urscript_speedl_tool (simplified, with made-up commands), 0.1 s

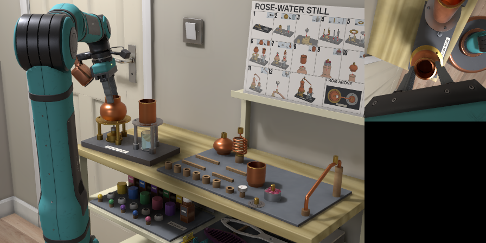R -227 430 1660, 21 98 -3, -12 0 -99, 50. Camera 598, 0 29 96, 100 0 0

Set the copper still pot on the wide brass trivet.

speedl(in_tool([-0.001, 0.001, 0.005, 0.00, 0.00, 0.00]), a=5)
rq_move(163)
